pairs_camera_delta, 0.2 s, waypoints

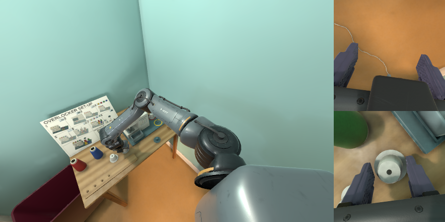R -318 273 823, -8 45 89, 97 -16 16, 50. L -302 610 511, 0 72 69, 7 -69 72, 94. Base. Head -86 44. Camera 803, 0 -72 -69

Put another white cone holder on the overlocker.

R: position x=+0 y=+0 z=+0 grip=-40 | L: position x=+0 y=+0 z=+0 | base forward=+0 left=+0 turn_left=+0.0
